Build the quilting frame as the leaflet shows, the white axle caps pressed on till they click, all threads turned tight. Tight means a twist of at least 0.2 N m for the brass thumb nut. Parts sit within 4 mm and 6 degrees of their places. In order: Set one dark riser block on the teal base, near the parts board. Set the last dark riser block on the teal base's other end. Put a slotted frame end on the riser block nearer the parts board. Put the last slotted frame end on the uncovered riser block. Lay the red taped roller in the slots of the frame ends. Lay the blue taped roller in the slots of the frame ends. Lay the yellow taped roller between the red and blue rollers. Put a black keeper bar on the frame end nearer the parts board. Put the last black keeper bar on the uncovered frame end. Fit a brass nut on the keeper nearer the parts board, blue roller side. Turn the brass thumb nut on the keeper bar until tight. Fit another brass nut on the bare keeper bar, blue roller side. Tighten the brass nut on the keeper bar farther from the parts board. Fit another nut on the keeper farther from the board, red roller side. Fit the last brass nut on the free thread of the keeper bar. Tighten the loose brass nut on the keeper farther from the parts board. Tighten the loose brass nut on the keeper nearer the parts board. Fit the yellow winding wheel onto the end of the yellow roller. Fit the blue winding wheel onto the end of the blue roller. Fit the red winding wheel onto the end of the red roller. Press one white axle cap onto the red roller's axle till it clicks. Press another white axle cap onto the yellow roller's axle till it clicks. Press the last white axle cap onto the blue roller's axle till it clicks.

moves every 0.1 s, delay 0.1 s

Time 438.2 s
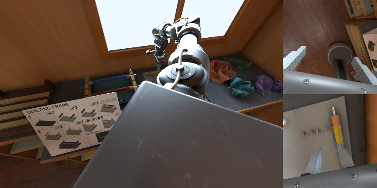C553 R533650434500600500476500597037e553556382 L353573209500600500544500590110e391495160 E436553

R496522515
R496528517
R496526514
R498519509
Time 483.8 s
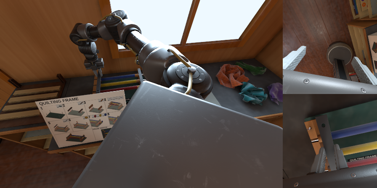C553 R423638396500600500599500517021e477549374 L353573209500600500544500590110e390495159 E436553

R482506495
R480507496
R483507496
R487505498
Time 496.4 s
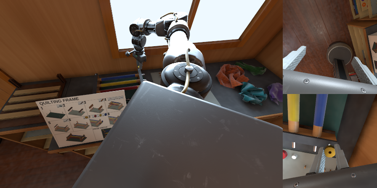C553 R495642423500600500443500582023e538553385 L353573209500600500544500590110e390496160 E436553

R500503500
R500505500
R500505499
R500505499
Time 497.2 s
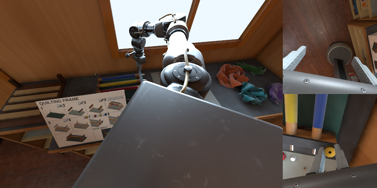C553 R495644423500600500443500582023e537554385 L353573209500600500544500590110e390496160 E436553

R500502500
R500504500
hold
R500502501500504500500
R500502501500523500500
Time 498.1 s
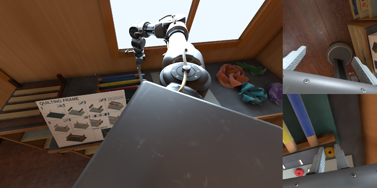C553 R495645423500600500499500600023e537555386 L353573209500600500544500590110e390496160 E436553

R501502500500559500500e500500501
R500502500500559500500
R500502500500560500500
R500502500500560500500
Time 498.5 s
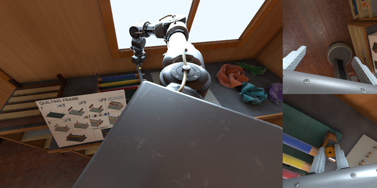C553 R495645423500600500578500563023e537555385 L353573209500600500544500590110e390495160 E436553

R500502500500559500500
R500502500500560500500
R500502499500560500500
R500502499500559500500
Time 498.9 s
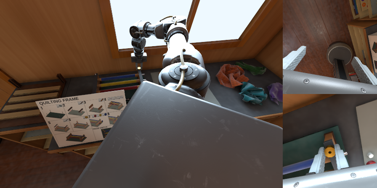C553 R495645423499600500599501487023e538556385 L353573209500600500544500590110e390495160 E436553

R500502499500559500500
R500502499500559500500
R499502500500559500500e499500500
R499502500500560500500
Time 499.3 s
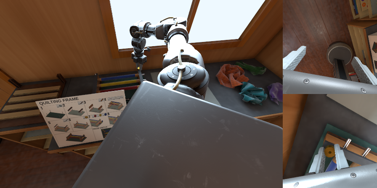C553 R495645423500600500567501426023e538557385 L353573209500600500544500590110e390495160 E436553

R499502500500559500500
R499502500500559500500
R499502500500559500500
R499502500500560500500
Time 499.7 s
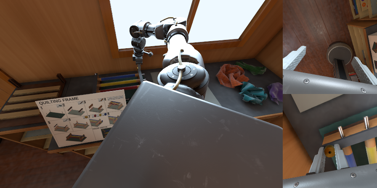C553 R495644423500600500484500401023e538558385 L353573209500600500544500590110e390495160 E436553

R499502500500560500500
R499502500500559500500
R499502501500560501500
R499501501500560501500e499499501
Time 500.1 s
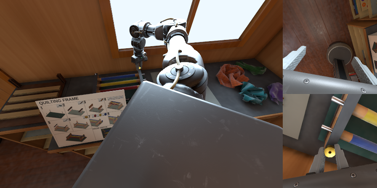C553 R495644423500600500423500436023e538559385 L353573209500600500544500590110e391495160 E436553

R499501501500559500500
R499501501500559500500
R499501501500556500500
R500501501501537500500
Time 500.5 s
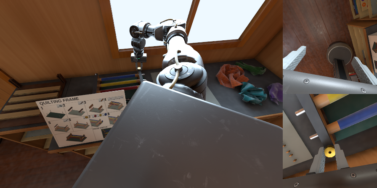C553 R495645423500600500402500520023e537560385 L353573209500600500544500590110e390496160 E436553

hold
hold
R500501501500500500500
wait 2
R500501501500500500512
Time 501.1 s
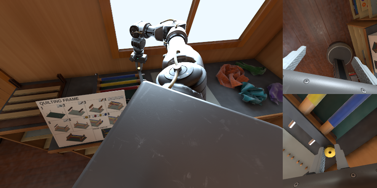C553 R495645423500600500406500534023e538560385 L353573209500600500544500590110e390496160 E436553

hold
hold
hold
R500500500500488500500
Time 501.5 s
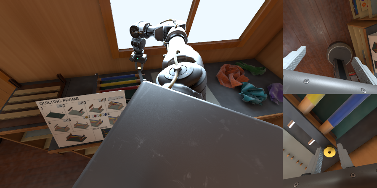C553 R495645423500600500406500534035e538560385 L353573209500600500544500590110e390495160 E436553

R500500499500467500500
R500500499500450500500
R500500500500444500500
R500500500500443500500
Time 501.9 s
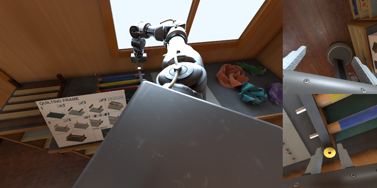C553 R495645423500600500401500487035e538560385 L353573209500600500544500590110e390496160 E436553

R500499500500443500500
R500499500500442500500
R500500500500442500500
R500500500500443500500e499495501
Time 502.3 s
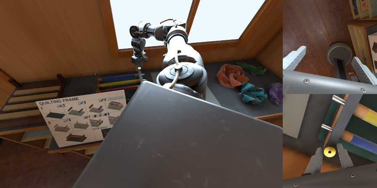C553 R495645423500600500439500421035e538559385 L353573209500600500544500590110e390495160 E436553

R500500500500443500500
R500499500500443500500
R501500499500443500500
R500500500500443500500
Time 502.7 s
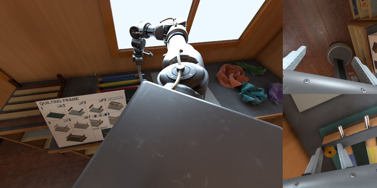C553 R495646423500600500512500401035e538558385 L353574209500600500544500590110e390496160 E436553

R500500500500443500500
R500500500500443500500
R500500499500443500500
R500500499500442500500
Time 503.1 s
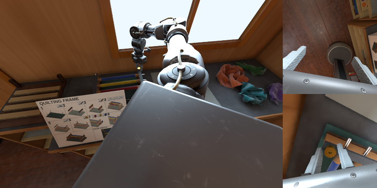C553 R495646423500600500585500447035e538558385 L353574209500600500544500590110e390496160 E436553

R500500500500443500500
R500499500500443500500e498495502
R499499500500443500500
R500499500500443500500
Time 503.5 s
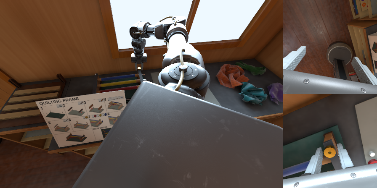C553 R495645423500600500597500523035e537555385 L353573209500600500544500590110e391495160 E436553

R500500500500443500500
R501500500500443500500
R500500500500444500500
R500500500500443500500
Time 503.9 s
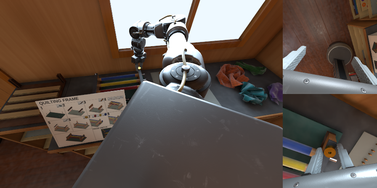C553 R495645423500600500554500584035e537555385 L353573209500600500544500590110e391495160 E436553

R500500500500442500500
R500500499500442500500
R500500499500443500500e500495500
R500500500500454500500
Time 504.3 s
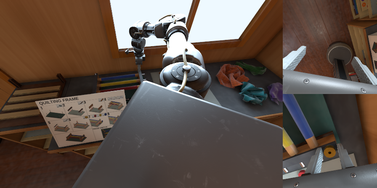C553 R495645423500600500487500599035e537555385 L353573209500600500544500590110e391495160 E436553

R500499500500476500500
R500500500
hold
hold
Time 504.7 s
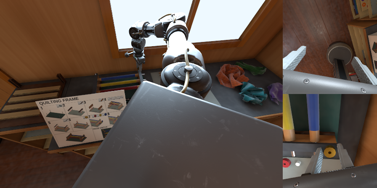C553 R495645423500600500457500590035e537554385 L353573209500600500544500590110e391495160 E436553

hold
R500500500500500500465
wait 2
R500499500
hold
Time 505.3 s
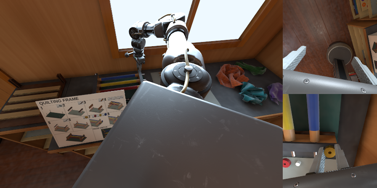C553 R495645423500600500457500590023e537554386 L353573209500600500544500590110e390495160 E436553

hold
R500499500500512500500
R500499500500533500500
R500499500500550500500
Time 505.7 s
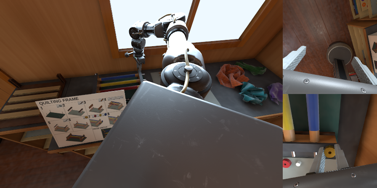C553 R495645423500600500462500592023e537554385 L353573209500600500544500590110e390495160 E436553

R500499500501557500500
R500499500501558500500
R500499500500558500500
R500499500500558500500
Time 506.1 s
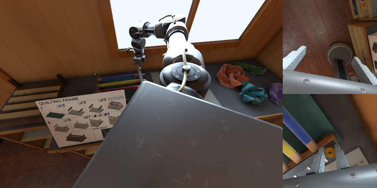C553 R495645422500600500541500591023e537555385 L353573209500600500544500590110e391495160 E436553

R500499500501558500500
R500499500501558500500
R500499500500559500500e500498500
R500499500500557500500
